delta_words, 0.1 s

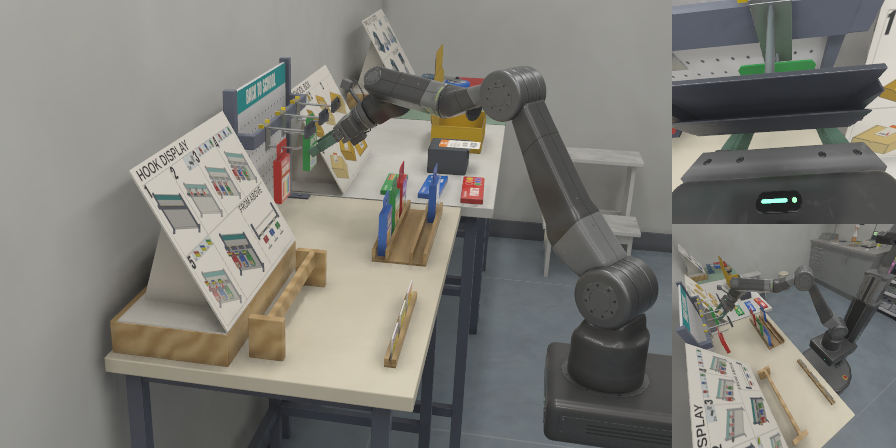R -35 545 1986, -79 59 17, 21 0 98, 81. Base. Camera 1508, 0 35 94, 100 -1 0

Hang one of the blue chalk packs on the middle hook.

R right 44 up 2 near 11 B500500500
